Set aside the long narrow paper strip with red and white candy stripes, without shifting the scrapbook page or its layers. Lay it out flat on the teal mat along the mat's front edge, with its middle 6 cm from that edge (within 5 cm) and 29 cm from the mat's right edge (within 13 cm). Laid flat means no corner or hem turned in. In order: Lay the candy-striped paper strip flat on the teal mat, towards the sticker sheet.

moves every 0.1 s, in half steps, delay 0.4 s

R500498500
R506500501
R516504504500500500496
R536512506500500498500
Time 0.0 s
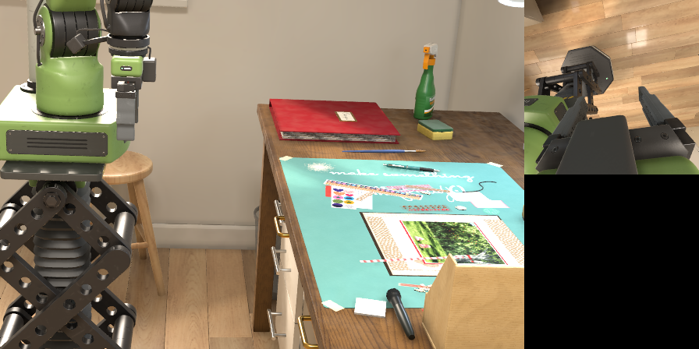C520 R448612607500600500508500400094e424508647

R559518509500500498484
R579526509500498496500
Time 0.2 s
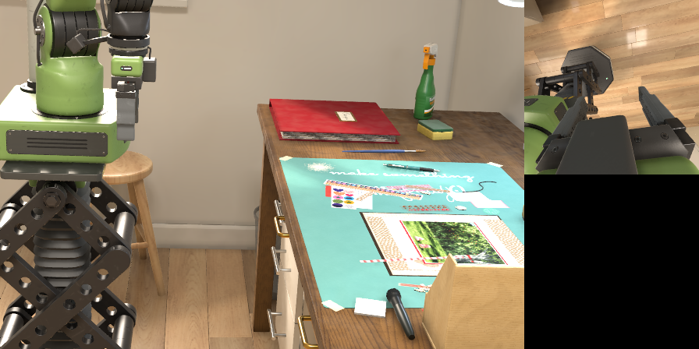C520 R448612607500600500508500400094e424508646

R593532513501498492485
R597534513501498488500
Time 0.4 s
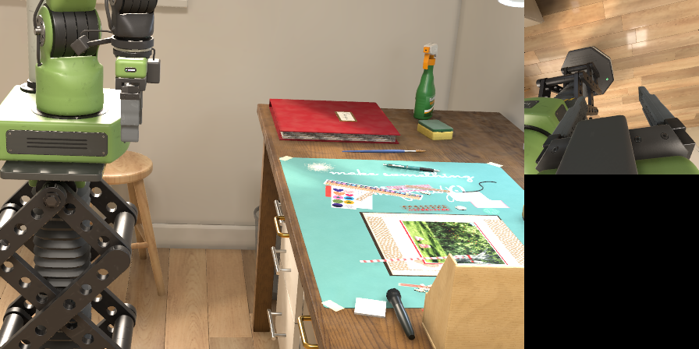C520 R452614608500600500508500400090e426509645

R599534513502496486480
R599536515502496484500
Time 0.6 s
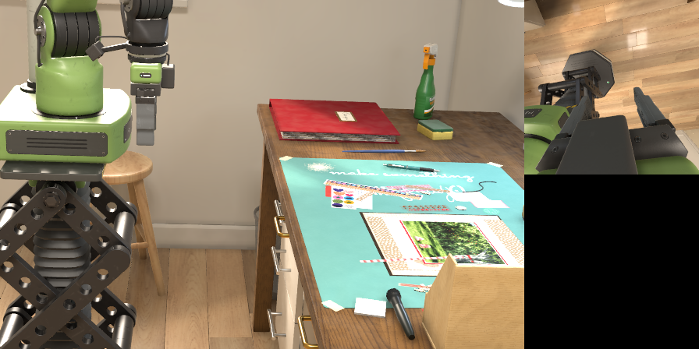C520 R460617609501600500509500400078e430511643

R601536516502496482478
R599536513502496480500
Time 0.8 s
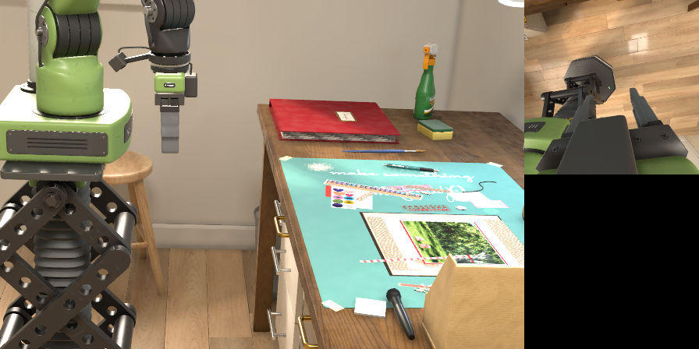C520 R471621610505600501509501400063e436514640

R599538513502496480481
R599540513500496480500
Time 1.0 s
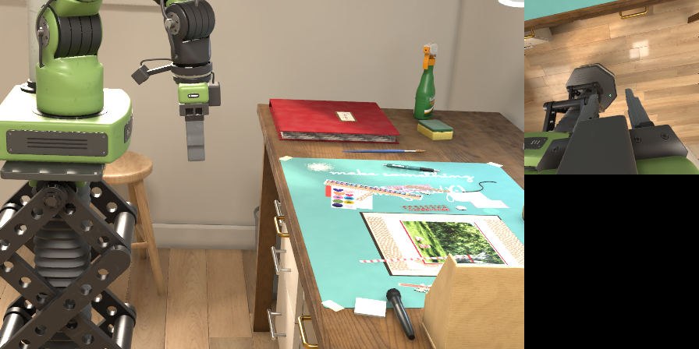C520 R482625612510599502511501401044e441518637

R599540513501496478493
R597540513503496478500e539558474
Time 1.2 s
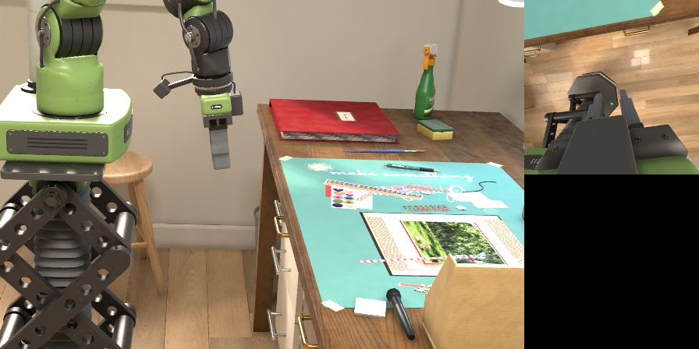C520 R494629613517598504512501401027e446523634

R597540511503496478495e541562477
R595542511502496480500e544566483
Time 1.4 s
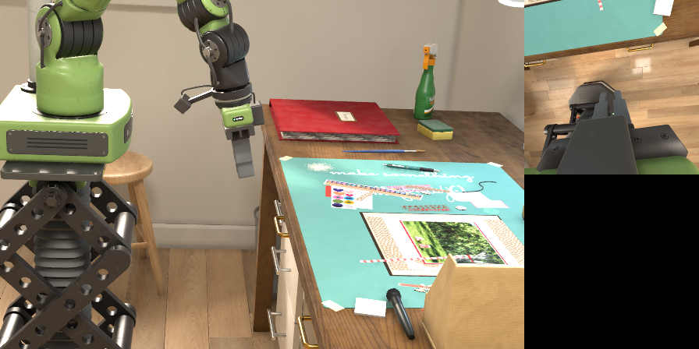C520 R505634615524597505514501401012e452528632

R595544513500496482500e546572489
R593548513500498484500e547578495
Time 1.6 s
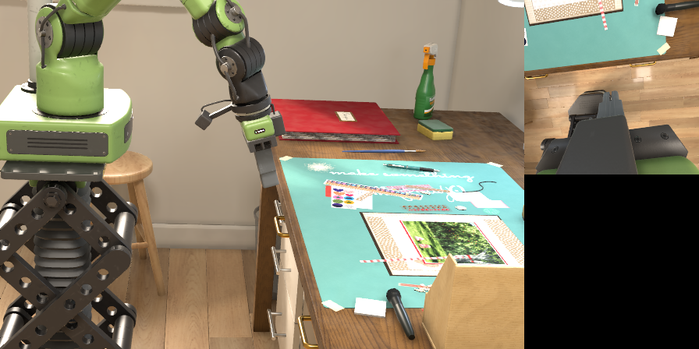C520 R516639617531595506516501401003e457535629

R591550513502498484500
R587552510502498486500
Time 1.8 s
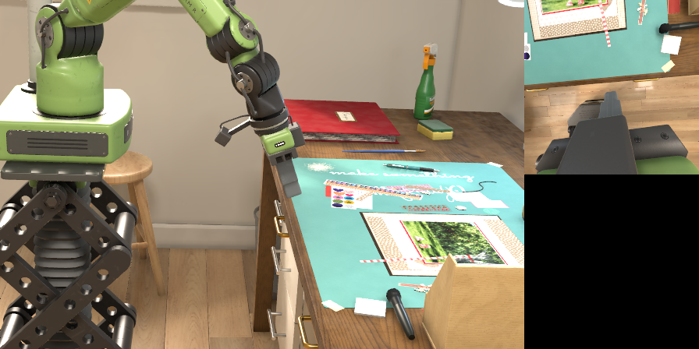C520 R526644618537592508517502402000e462542627

R583556510499498490500
R575558509499498494500
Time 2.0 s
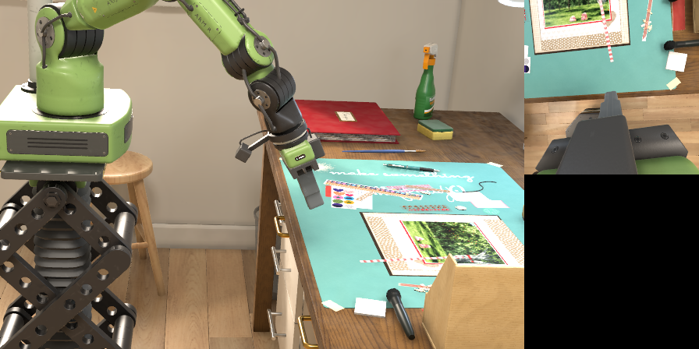C520 R537649620542590509519501402000e467551627

R564556507
R544544505
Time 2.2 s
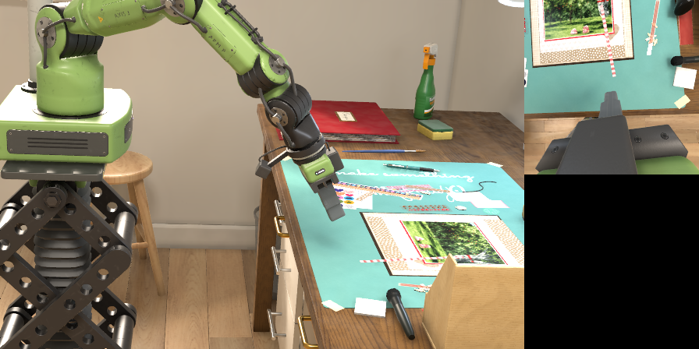C520 R547655621546588510519501402000e472560627

R524530503
R510516499
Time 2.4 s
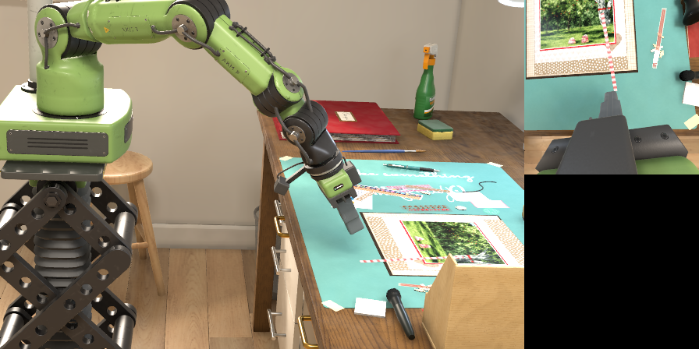C520 R555662622548587511520501402000e477572630

hold
hold
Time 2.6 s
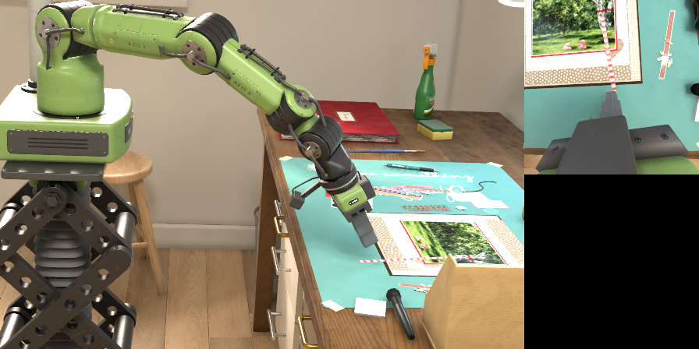C520 R561668623548587511520501402000e479582633

hold
hold
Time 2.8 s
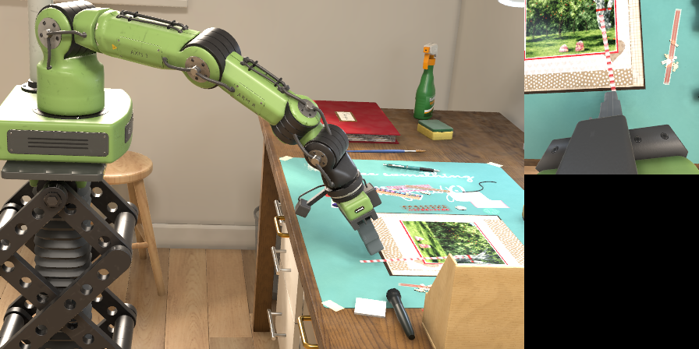C520 R562670623548587510520501402000e480586634

hold
R496494500
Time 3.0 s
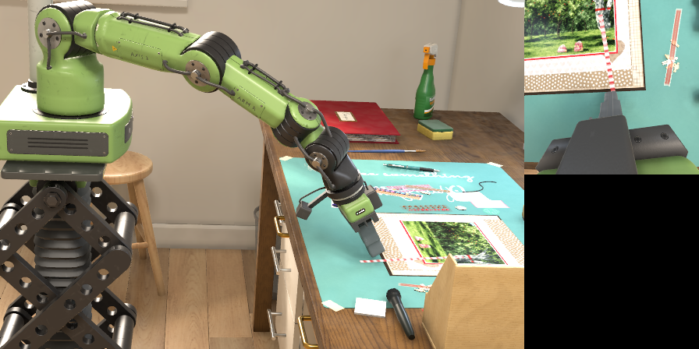C520 R562670623548587510520500402000e480586634

hold
hold
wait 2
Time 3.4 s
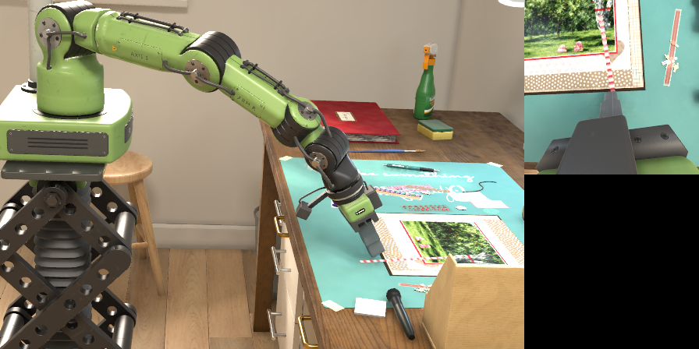C520 R562670623548587510520500402000e480586634

R496500500500502498500
R492504497
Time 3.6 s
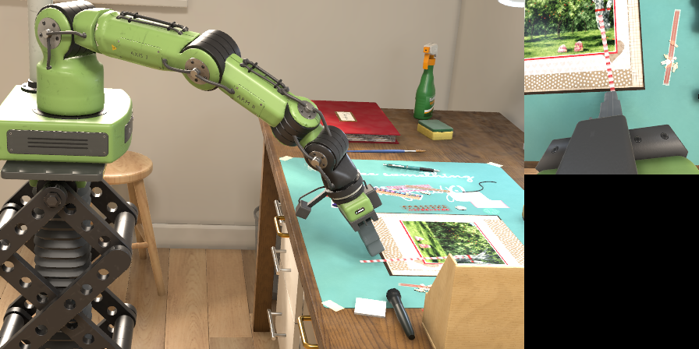C520 R562670623548587510520500402000e480585634

R494506495
R496508498
R498508502
R498508502
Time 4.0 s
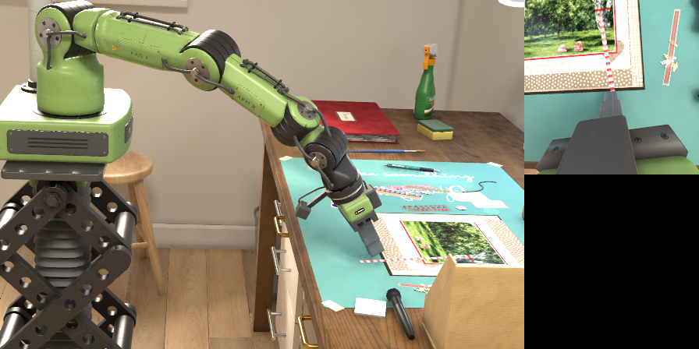C520 R562670623549587510519500402000e479585633

R498508500
R498498500
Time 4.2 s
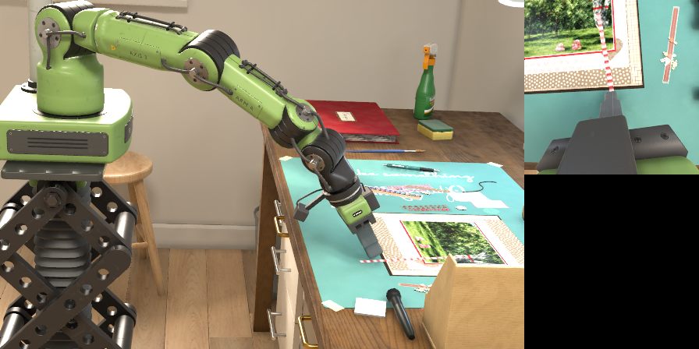C520 R561671622549586510519500402000e479586633

hold
R498498502
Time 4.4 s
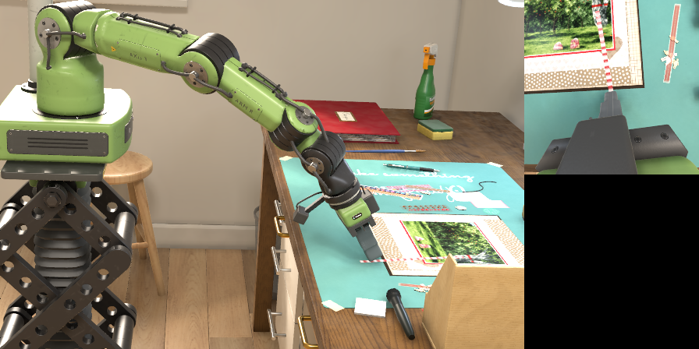C520 R561672622549586510519500402000e479587634

hold
hold
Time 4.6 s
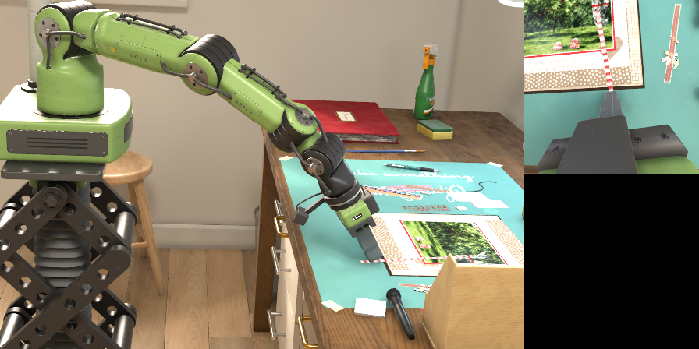C520 R561672622550586510520500402000e479587634

R498498500
hold
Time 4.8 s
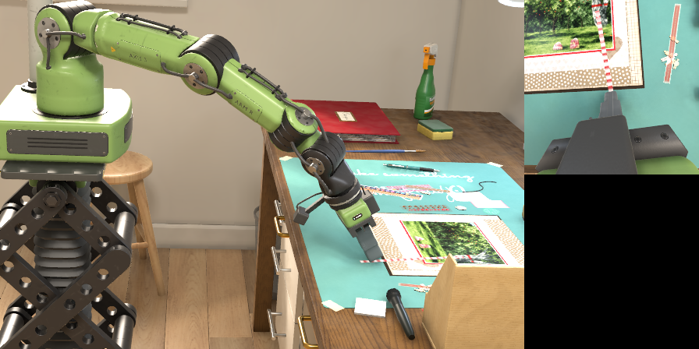C520 R562672622549586510519500402000e479587634

R498500500
R496504500
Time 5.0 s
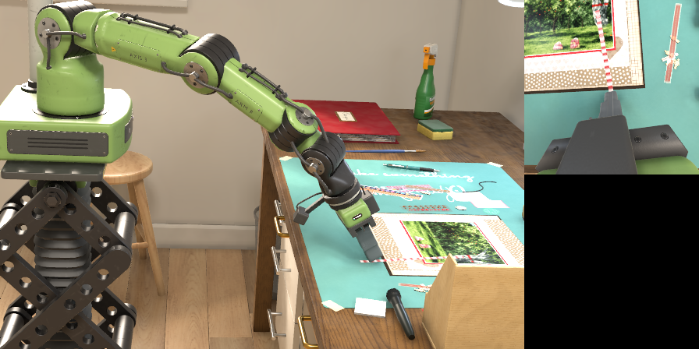C520 R561672622549586510519500402000e479587634

R490508501
R482508500498502500500
R467508504500508502500
R452506513500516502500
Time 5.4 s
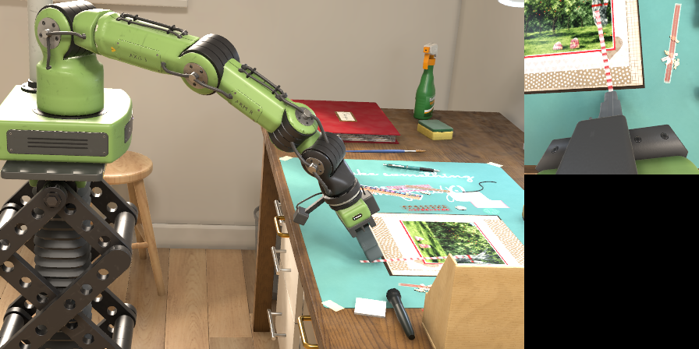C520 R561672622550586510519500402000e479587634

R451506523500524502500
R460506532502532502500
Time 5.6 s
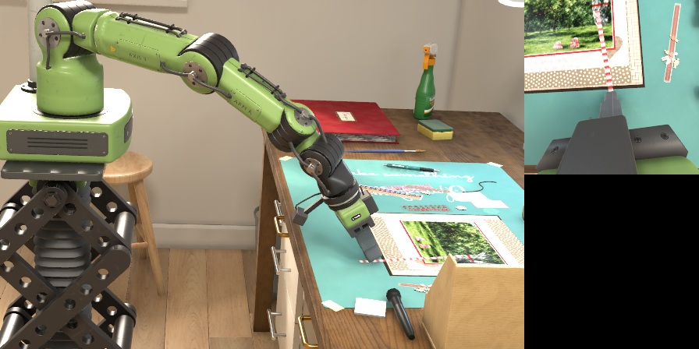C520 R560672622550586509519499402000e479585633

R470506537502536502500
R478506538502536502500
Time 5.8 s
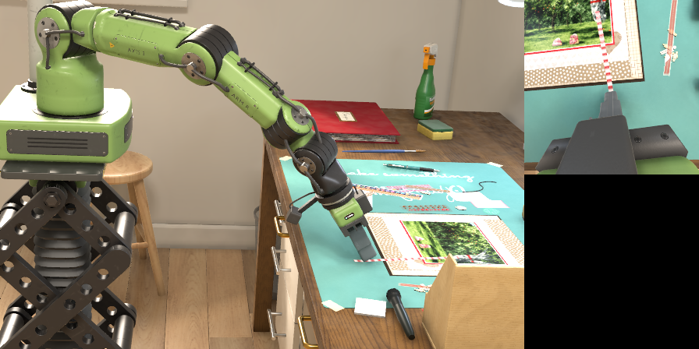C520 R556672623551586506513499401000e478579631

R482506536502536502500
R486506537500536502500
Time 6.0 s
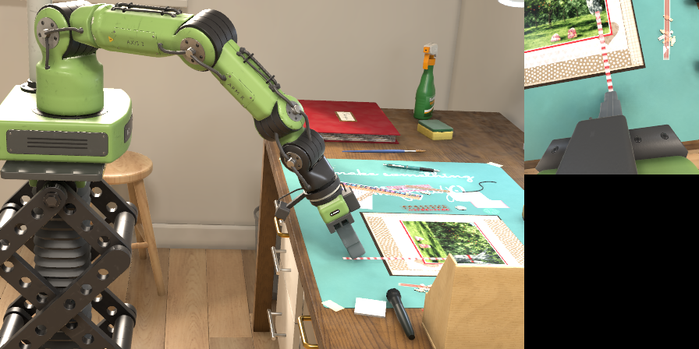C520 R552672626551586500502499400000e478574632

R488506537500536502500
R488506537502536502500
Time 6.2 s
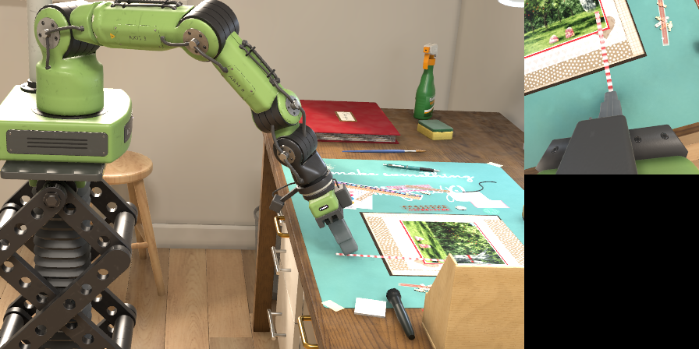C520 R550672629551586494488500401000e479571635

R488506537502536502500
R490506537502536502500
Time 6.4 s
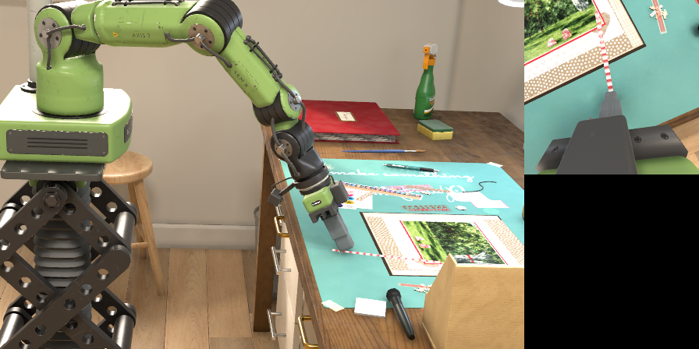C520 R548672633549586487475500403000e481570639

R489506539502536500500
R492506537500538500500
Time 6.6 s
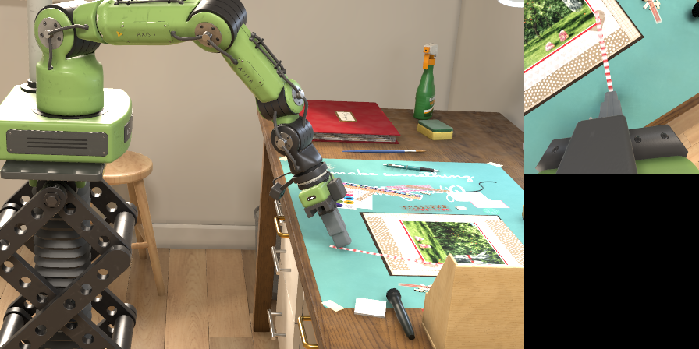C520 R548672636547586480462500408000e483569643

R492506537500538502500
R492506537502536502500
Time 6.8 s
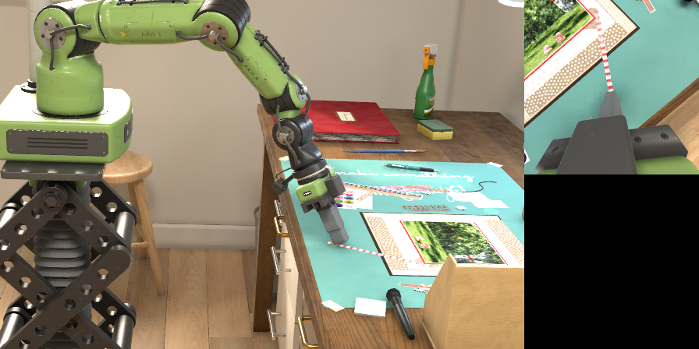C520 R547672640544586475450500414000e485570648

R491506539502536500500
R491504539502536500500
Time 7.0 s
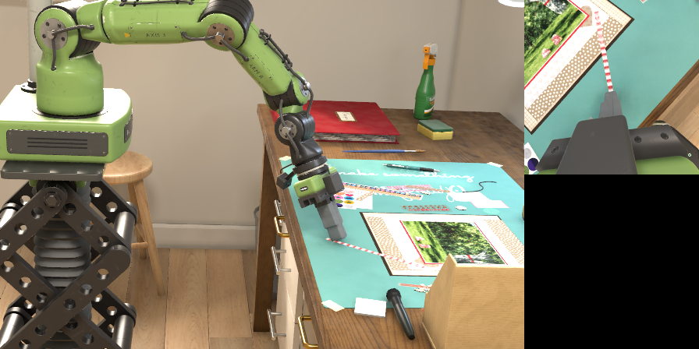C520 R546672644540586469438500421000e487571654

R491506539502536500500
R494504538500536500500
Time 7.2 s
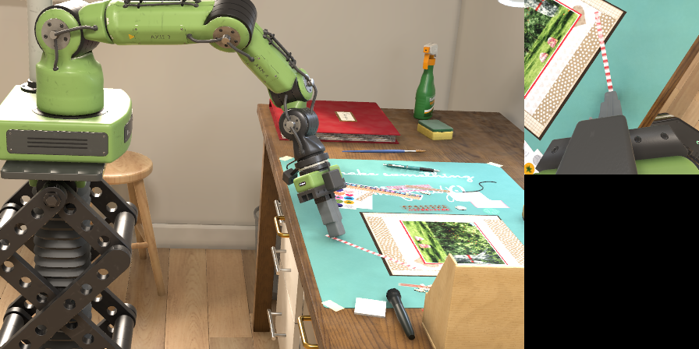C520 R545672647535586463428500431000e488573660

R492504537500536502500
R492506537502536502500
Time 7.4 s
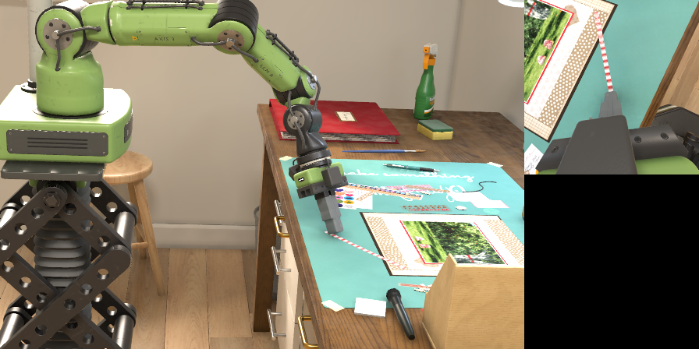C520 R545672651530586459419500441000e489575666

R492506537502536500500
R492506537500538500500
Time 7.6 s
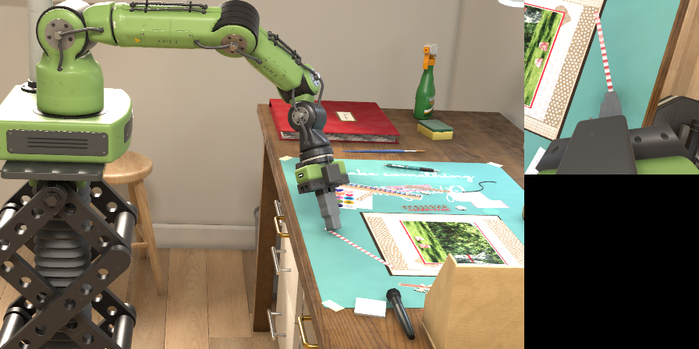C520 R544672655525586455412501452000e490579672

R494506536502534500500
R496506538502528498500
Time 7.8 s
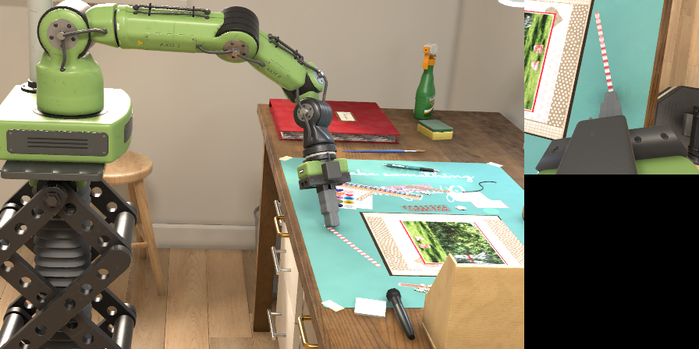C520 R544672659518586453406500465000e490584679

R495506528502520500500
R494506515502512502500
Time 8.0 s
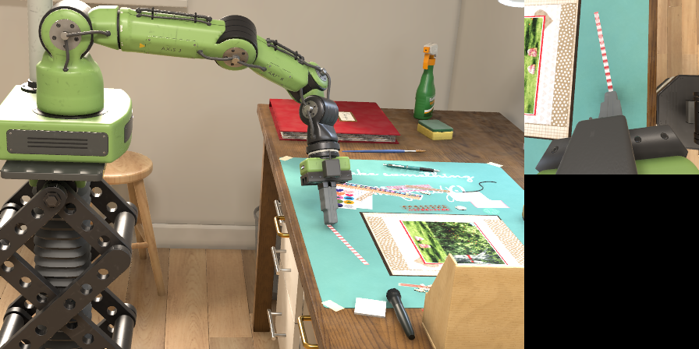C520 R543672662511586450402500479000e488592689

R495504507502508500500
hold
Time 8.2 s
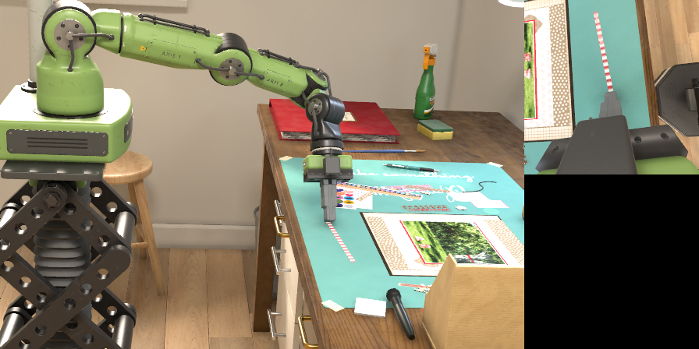C520 R543672666506586450401501490000e485600695

hold
R496496500
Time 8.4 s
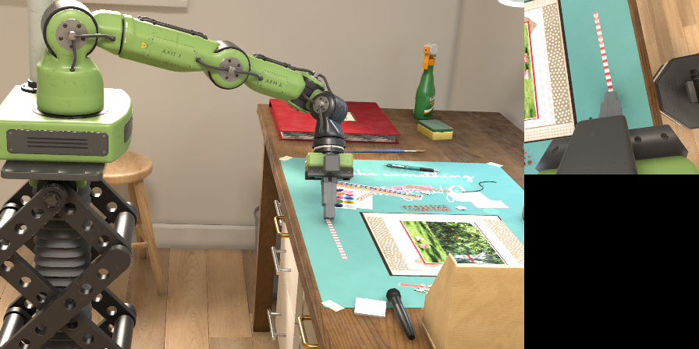C520 R543672668503586449400500495000e485601696

R496484500500498502525
R494462499
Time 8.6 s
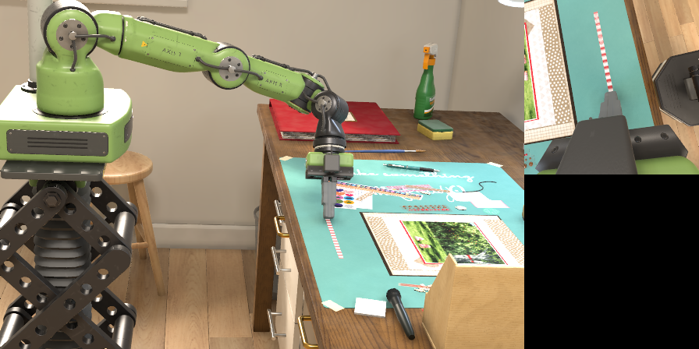C520 R543672668503586449400501496000e485601696

R488442499502500500540
R477430493502502498540e516414488
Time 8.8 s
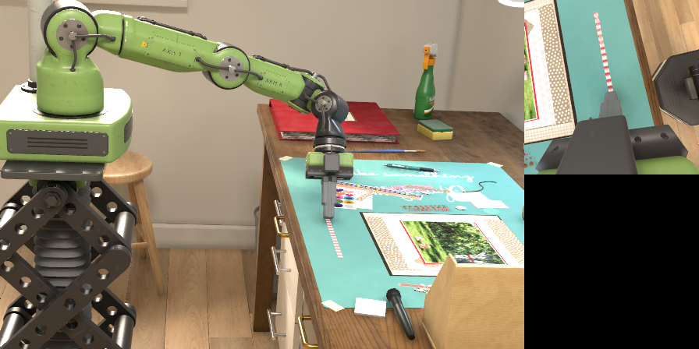C520 R542672668502586450400501496000e485601696

R465426492500502500540e514384467
R458430495500500502540e509378453
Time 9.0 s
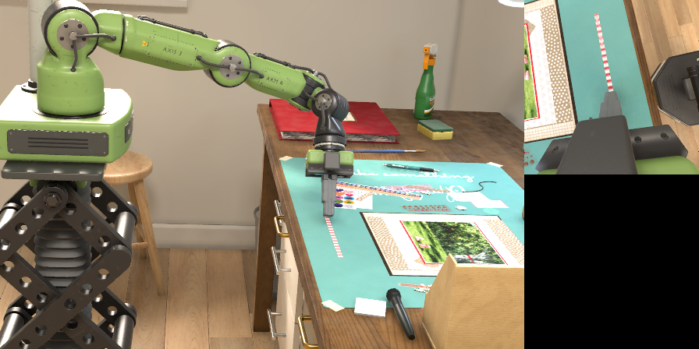C520 R542669668502586449400500495000e485598697

R456444497500500500540e499394456
R466462498500500500540e493428475
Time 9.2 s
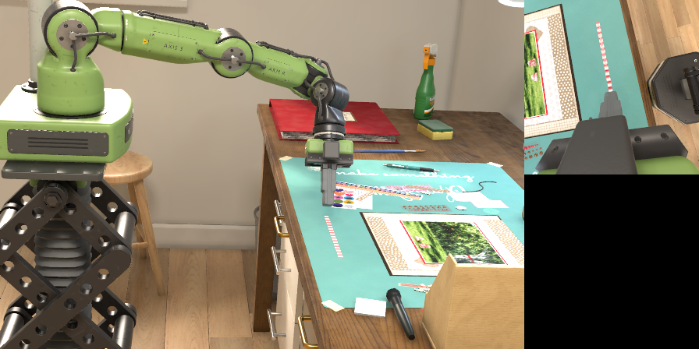C520 R540662668503587450400501496013e487589695

R474480497500500502538
hold
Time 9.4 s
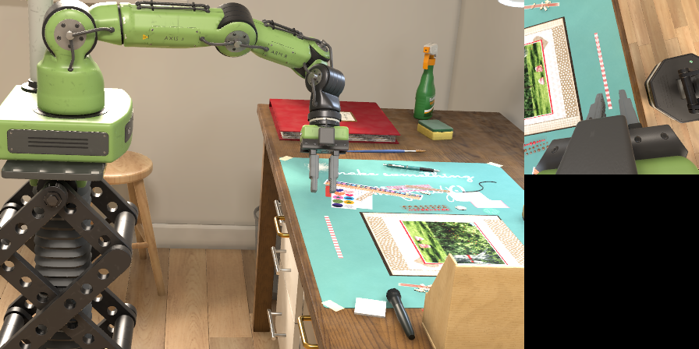C520 R536655668502587450400500496042e488575690

hold
hold
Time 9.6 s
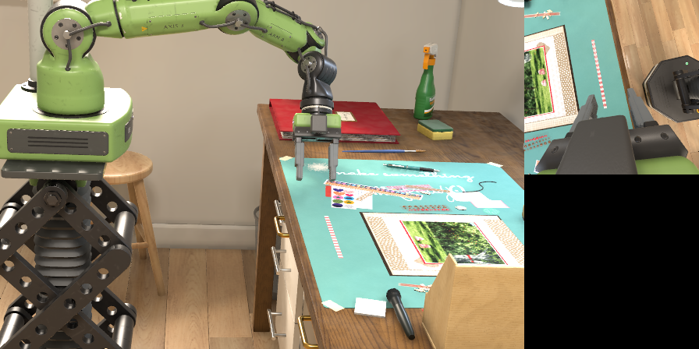C520 R533650667503586450400501496071e487566687

hold
hold
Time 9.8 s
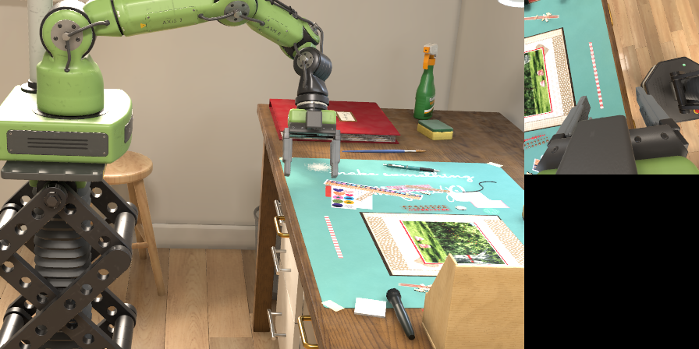C520 R531649667502586450400500496094e487564686

hold
R496498498
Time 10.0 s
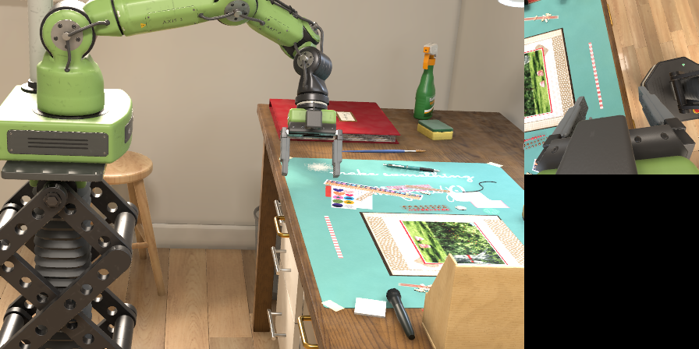C520 R531649667502586450400500496094e487565686

hold
R498498498
hold
R498498498
hold
